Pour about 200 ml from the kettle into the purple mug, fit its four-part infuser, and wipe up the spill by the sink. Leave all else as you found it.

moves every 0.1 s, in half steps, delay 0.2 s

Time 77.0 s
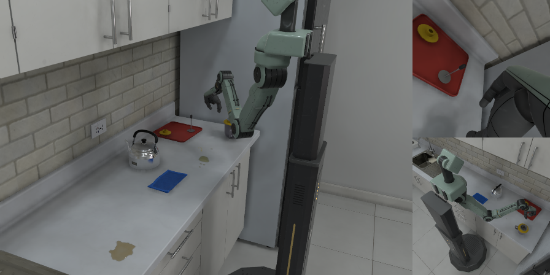C523 R514687820523594525424501566027t519524649i520586650m508553589r486548580e550676720

R406504525501470502500t500503500i500496500
R417504522501472502500t500499500i500499500
R429502518501476502500t501503499i501495499m500500499r500500499
R447502512501482502500t500501500i500499500m500499500r501500500
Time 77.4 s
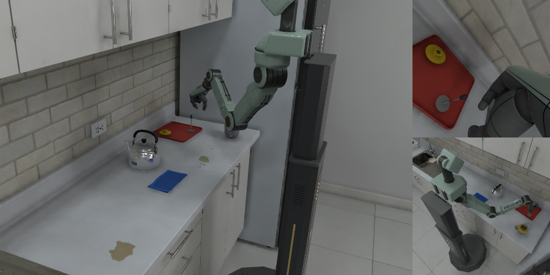C523 R493688825517594529412501547019t519530649i520582650m508553589r486548580e543669727

R466500508501488502500t500502500i500497500m500499500
R484500505t500506499i500493499m500500498r500500498
Rt500501500i500501500m500501500r499500500
R500500500
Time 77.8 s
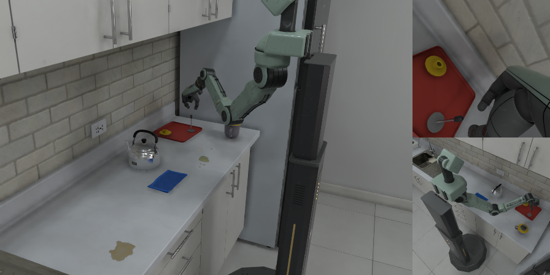C523 R484688827514594531408501539014t520532648i520578650m508552589r487548579e539665730

Rt500497501m500500502
Ri500501500
R500506500
R500514500
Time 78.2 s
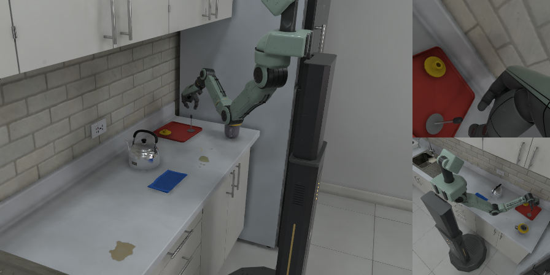C523 R484688827513594531408500539016t520532649i521581650m508552590r486548579e539665730

R502526499
R500538497
R500544497
R500540500
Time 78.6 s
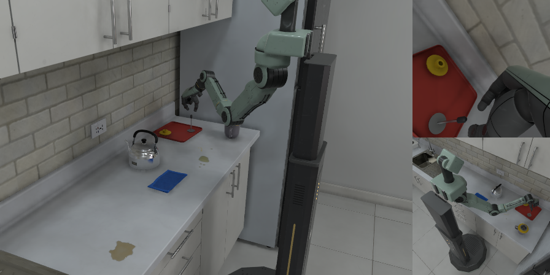C523 R484693827513594531408500539016t520531649i521580650m508552590r486548579e540666728

R500532500
R500524500
R500514500
R500506500
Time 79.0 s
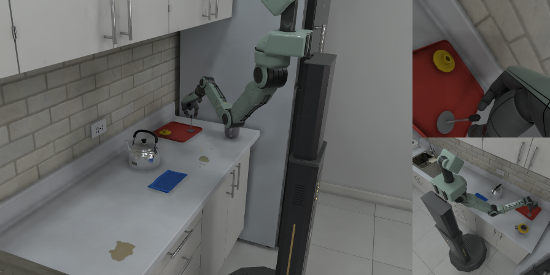C523 R484701827514594531408500539016t520531649i521580650m508552590r486548579e541668727

hold
hold
Rt500505500i500498500
Rt500506500i500496500
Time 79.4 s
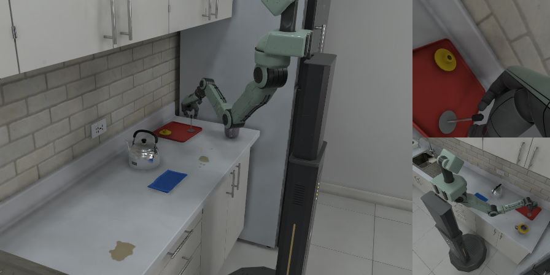C523 R484702827513594531408500539016t520531649i521580650m508552590r486548579e541668726

Rt500506500
Rt500505500i500496500
Rt500505500i500496500
Rt499505500i500496500
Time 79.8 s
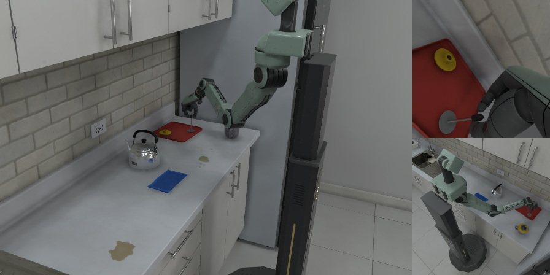C523 R484702827513594531408500539007t520538649i521577650m508552590r486548579e541668726

Rt500505500i501496500
Rt500505500i501496500
Rt500505499i500496500
Rt500503499i500498499
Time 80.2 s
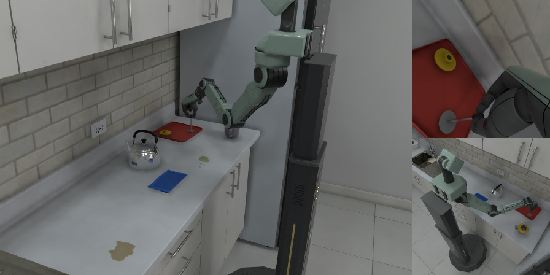C523 R484702827513594531408500539000t519543649i522572650m508552590r486548579e541668726

Rt501508497i501493497m500500497r500501498
Rt501513495i502487495m500499496r501500496
hold
Rm500500496r500500497
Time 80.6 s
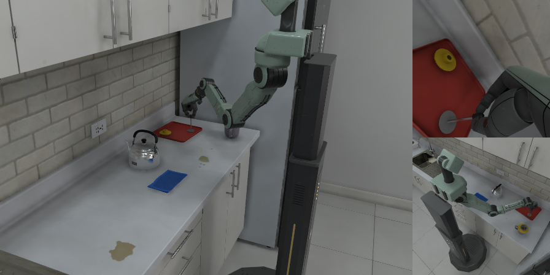C523 R484702827513594531408500539000t520545648i521571650m508552587r486549577e541668726

Rm500500496r500500497
Rm500500496r500500497
Rm500500496r500501497
R500494497m500500496r500501497
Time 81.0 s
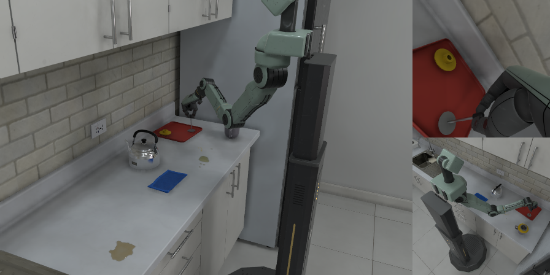C523 R484702827513594531408500539000t519545648i521571650m508552583r487548573e541668726

R500486497
R502468499m500500497r500501497
R504448499
R518432497500502500500m500501498
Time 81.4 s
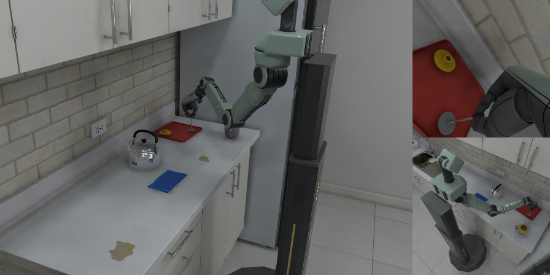C523 R484698827513594531408500539000t519545648i521571650m508552579r487550570e541668727

R540424490500506500500r500502499
R561428485500510500500
R579442479500512500500m500501499
R589452476497512500500
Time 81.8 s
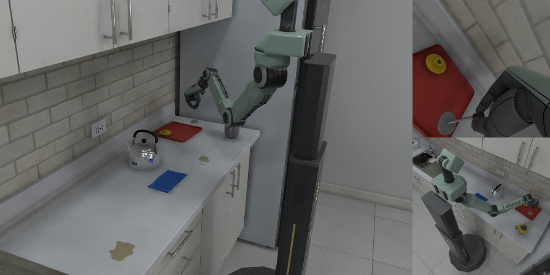C523 R492683825514594532410499543000t519545648i521571650m508553577r487552568e543668728

R592458476497514500500
R592460476499514498500
R592460476499514498500
R594460475499514498500
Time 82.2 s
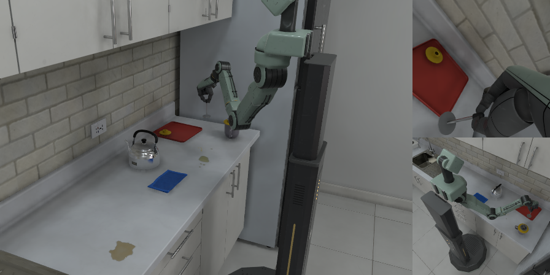C523 R512673820517594530414499551000t519545648i521571650m508554576r487552568e551671727

R594460475499514498500
R592460476497514500500
R592462476497514500500
R580482480499512498500
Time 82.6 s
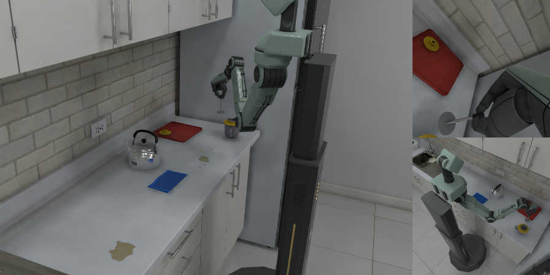C523 R535663814519594528420498561000t519545648i521571650m508554576r487552568e559672727

R556516485499508498500
R531534492499506498500
R512532496
R502520499
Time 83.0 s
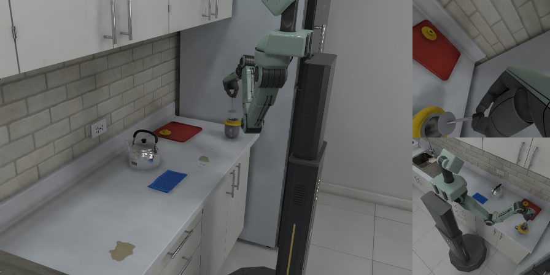C523 R546665811521594527424499565000t519545648i521571650m508554576r487552568e565675725

R500508500499500498500
R500500500
hold
hold
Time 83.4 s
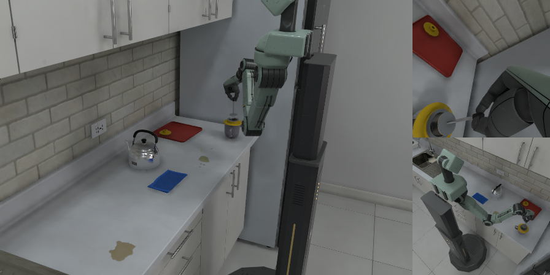C523 R546667811522594526424500565000t519545648i521571650m508554576r487552568e565676723

R502506499501500502500
R503512498502500503500
R505520496504500505500
R505524496504500505500
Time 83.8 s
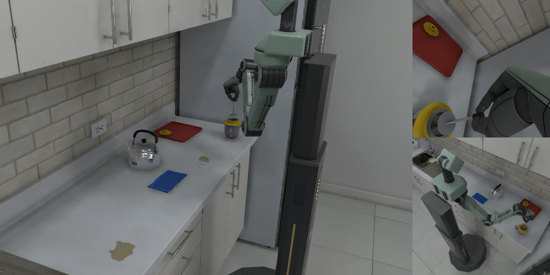C523 R546669811521594527424498565000t519545648i521571650m508554576r487552568e565678722

R503524498502500503500
R500524497501500502500
R499524498
R500524500
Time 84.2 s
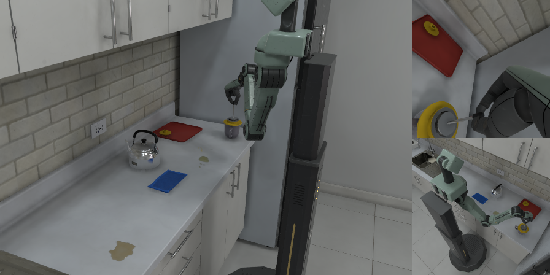C523 R547674810519594529424495565000t519545648i521571650m508554576r487552568e566681717

R500530500
R498536501
R497540500
R497542500
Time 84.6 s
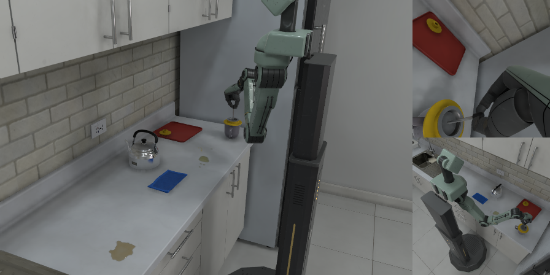C523 R547681810519594529424495565000t519545648i521571650m508554576r487552568e567683713

R498536501
R500528500
R500520500
R499514498
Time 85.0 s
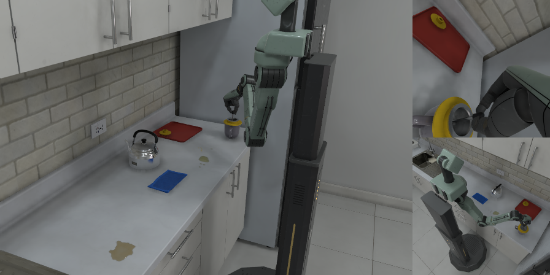C523 R546689811519594529424495565000t519545648i521571650m508554576r487552568e567686709

R499508498
hold
hold
Rt502508498i502490497
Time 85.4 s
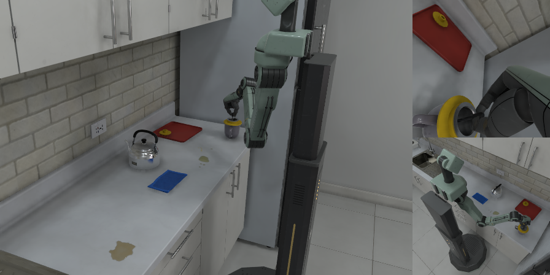C523 R546691810519594529424495565000t519545648i521571650m508554576r487552568e567686708

Rt501503499i501497499
Rt500499500i500501500
hold
hold
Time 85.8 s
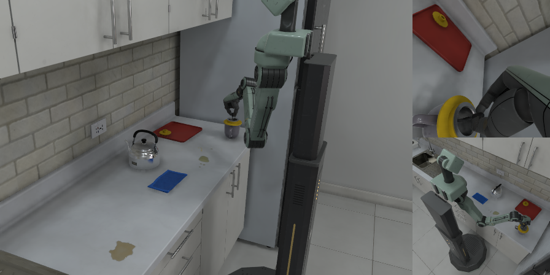C523 R546691810519594529424495565000t519544648i522572650m508554576r487552568e567686708

Rt500499500i500501500
Rt500497500i499503500
Rt500495500i499505500
Rt500497500i499503500
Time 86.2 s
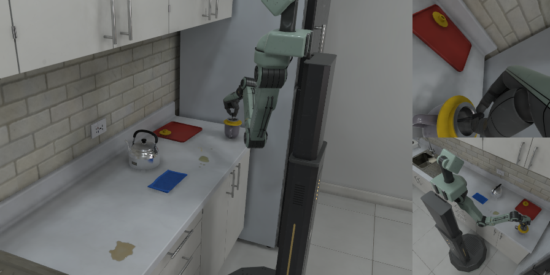C523 R546691810519594529424495565002t519542648i521574650m508554576r487552568e567686708

Rt500497500i500501500m500500502r500499502
R500498500t500497500i500499500m500499506r500497507
R500490500t500496500m500497507r500497508
R500478500i500500501m500499508r500498508
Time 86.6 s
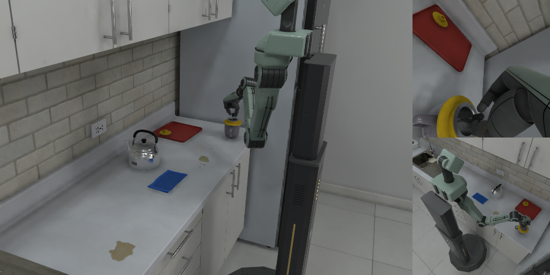C523 R546691810519594529424495565008t519538648i521577650m508553578r487551570e567686708

R494458499m500501505r500499505
R483446500500498500500t501498500i500502500m500501505
R451464501500492500500t500494500i499505499r500500502
R418496501499486498500t500491500i499508499m499500503
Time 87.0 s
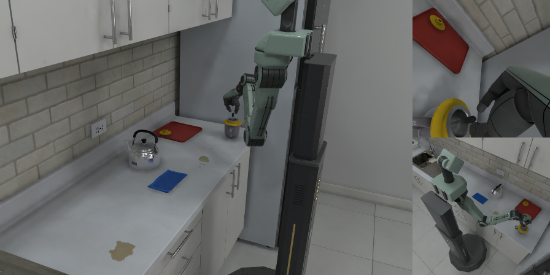C523 R544683810518594529424495565011t519535648i521578651m508553586r487548579e566684712

R401516501500484497500t500490500i499510500
R397524502502486499500
R398526501500486500500
R401528501500484500500
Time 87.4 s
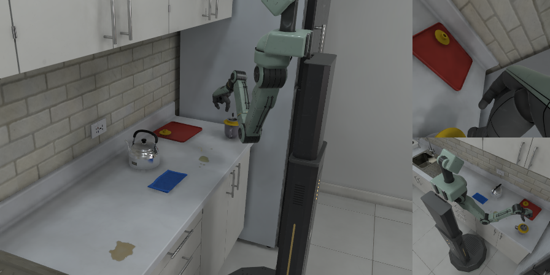C523 R524684811517594531417496556026t519525648i520588650m508553589r487548580e558682714

R400528502500484500500
R398528501500484500500
R398528501500484500500
R400528502502484499500
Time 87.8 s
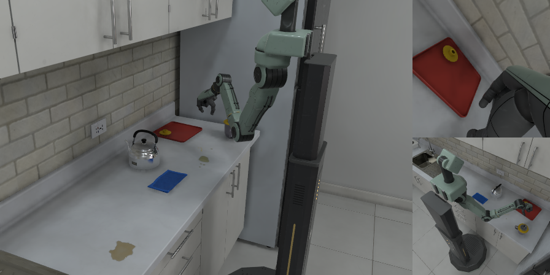C523 R502691811514594532411498546028t519524648i520589650m508553589r487548580e550680715

R401528504503484500500
R400526502501484502500
R400528502500484500500
R400526502500484500500
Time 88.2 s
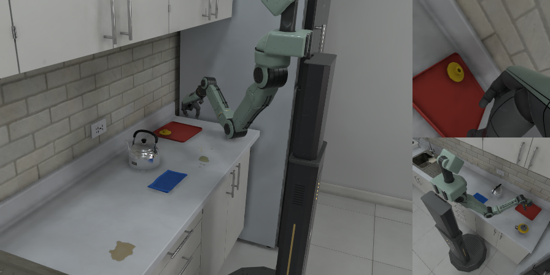C523 R480697812511594533406499535028t519524648i520589650m508553589r487548580e541676717

R400526502501484502500
R404526502501486502500
R417524502501488502500
R431518501501490502500
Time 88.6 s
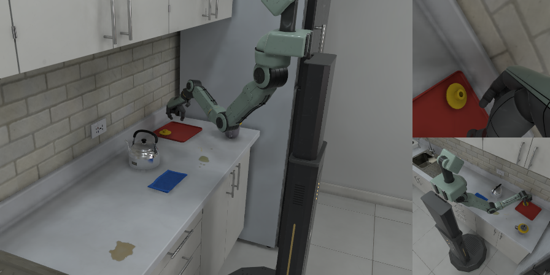C523 R458703813509594534403500525028t519524648i520589650m508553589r487548580e530668721

R453512500501492502500
R474506502501494502500
R488502501
hold
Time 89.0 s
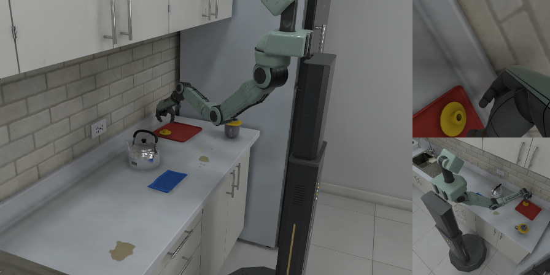C523 R446706813507594535402500519028t519524648i520589650m508553589r487548580e524662724

hold
hold
R501510502
R500520500
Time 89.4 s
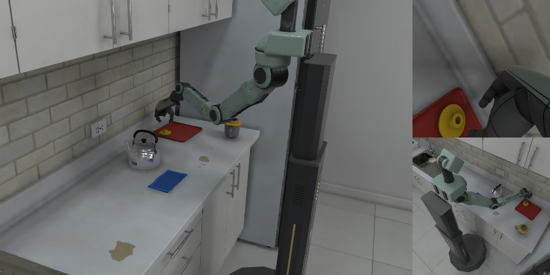C523 R446706813506594535402499518028t519524648i520589650m508553589r487548580e524662724

R502534499
R502544499
R502544499
R500538500
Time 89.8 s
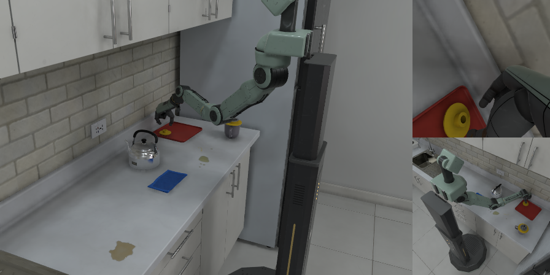C523 R446713813506594535402500518028t519524648i520589650m508553589r487548580e525663723

R500528500
R499520498
R500510497
hold
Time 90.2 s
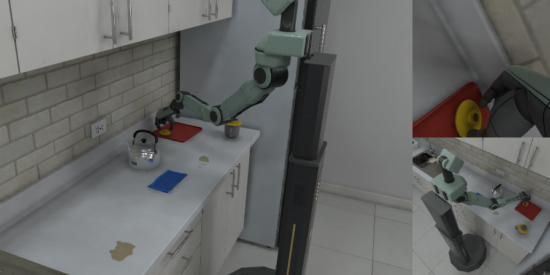C523 R446720813506594535402500518028t519524648i520589650m508553589r487548580e525663723

hold
R500500500t500502500i500498500
Rt500506500i500495500
Rt500509500i500491500
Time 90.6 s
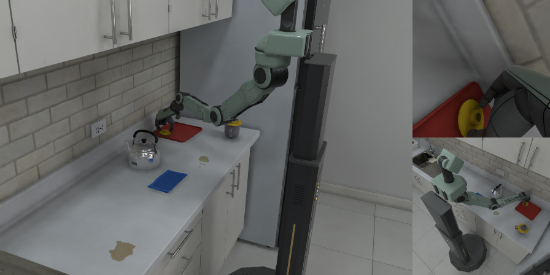C523 R446720813506594535402499518028t519524648i520588650m508553589r487548580e525663723

Rt500511500i501489500
Rt500510500i501489500
Rt500508500i500494500
Rt500500499i500497499
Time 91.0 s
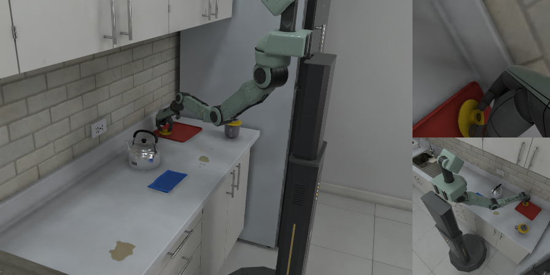C523 R446720813506594535402499518012t519534649i521578651m508553589r487548580e525663723

Rt501505498i501491497m500500498r500500498
Rt501510497i502486496m500500496r500500496
Rt501513497i502487496
Rt501514496i502487496m500500496r500500496
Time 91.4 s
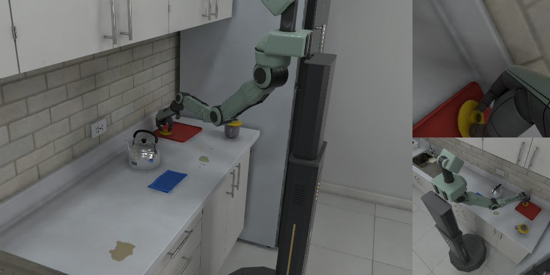C523 R446720813506594535402499518012t519534648i521576650m508553587r487549578e525663723

Rt502515496m500500496r500500497
Rr500500497
Rm500500496r500501497
hold
